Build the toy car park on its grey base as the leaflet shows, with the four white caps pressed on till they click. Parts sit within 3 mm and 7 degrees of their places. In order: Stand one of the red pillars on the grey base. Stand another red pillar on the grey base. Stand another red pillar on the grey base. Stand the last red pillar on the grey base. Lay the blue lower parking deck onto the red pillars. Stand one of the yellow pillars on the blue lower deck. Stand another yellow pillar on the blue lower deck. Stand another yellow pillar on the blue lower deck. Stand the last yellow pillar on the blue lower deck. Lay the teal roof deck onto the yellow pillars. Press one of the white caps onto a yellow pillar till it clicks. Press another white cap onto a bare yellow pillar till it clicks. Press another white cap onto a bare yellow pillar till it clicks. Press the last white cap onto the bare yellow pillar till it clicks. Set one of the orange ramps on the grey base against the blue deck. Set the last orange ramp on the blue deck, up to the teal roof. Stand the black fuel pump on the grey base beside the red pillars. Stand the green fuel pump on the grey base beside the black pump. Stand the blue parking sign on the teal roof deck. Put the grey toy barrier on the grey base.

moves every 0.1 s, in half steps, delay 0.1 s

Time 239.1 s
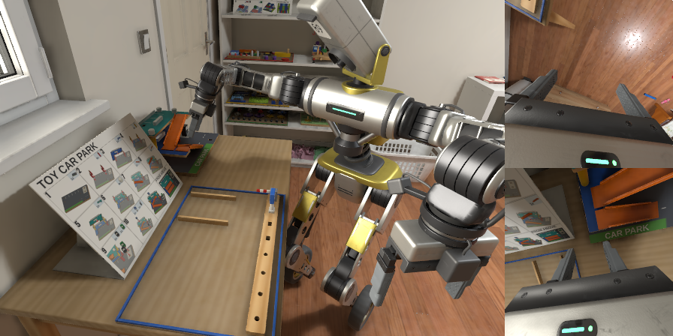C531 R455614481464593503514502599052e480577553 L561599320500600500599500512110e621560357

R581516400
R586516404501500498500e441472386
R591518407e450468372
R596516414e463470363
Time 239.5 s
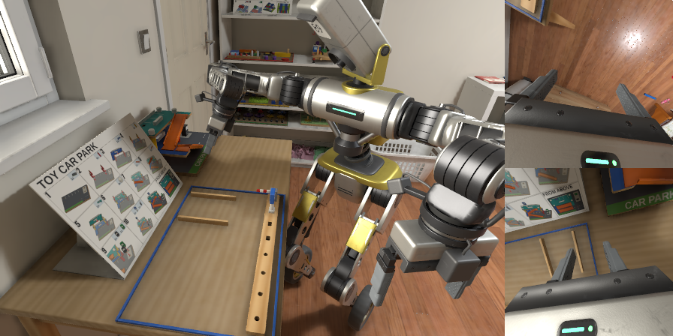C531 R473617461464593504514501599052e466571529 L561599320500600500599500512110e621560357

R605516420500500500500
R608516426e493472349
R612516433501500498500e512456350
R612518437e530452354
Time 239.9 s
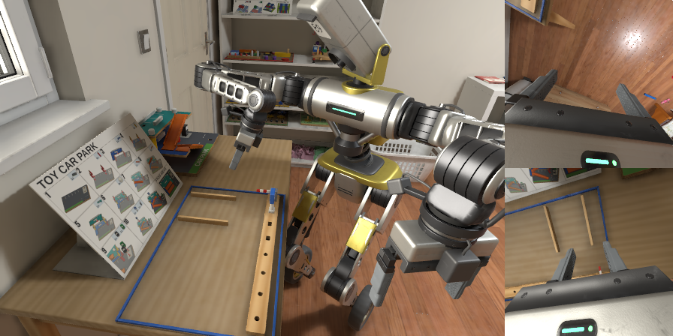C531 R496621445464593505514500599052e464564497 L561599320500600500599500512110e621560357

R608520440e546470358
R593524448
R574528459
R547530472
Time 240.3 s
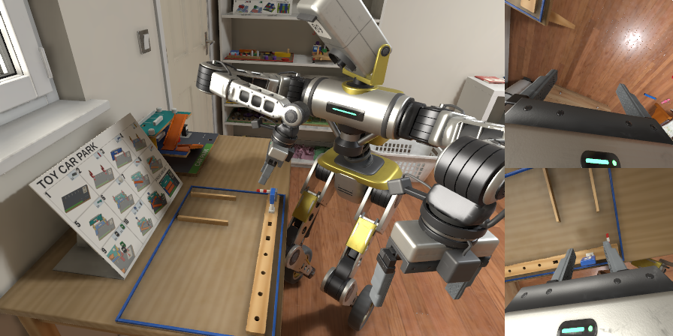C531 R513625435464593505514500599052e472561470 L561599320499600500599501512110e621560357

R526526484500500500500
R513516493
hold
hold
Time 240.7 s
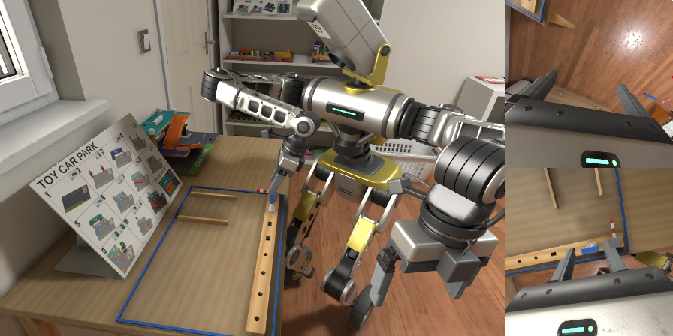C531 R516629433464593505514500599052e475563465 L561599320499600500599501512110e621560357

hold
R498510499
R498520499
R500530500
R500534500
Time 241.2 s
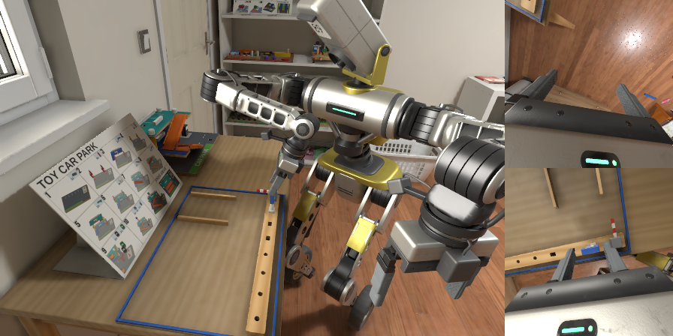C531 R516633433464593505514500599052e475566465 L561599320499600500599501512110e621560357

R499530502
R499522502
hold
hold
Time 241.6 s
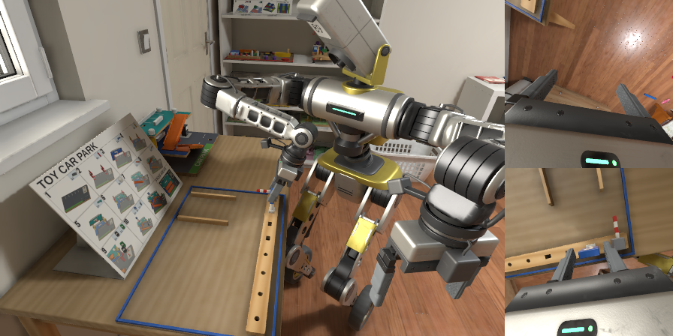C531 R516638433464593505514500599052e475569464 L561599320499600500599501512110e621560357

R501500498
R500500500501500498460
R500500500501500498460
R500500500500500500460
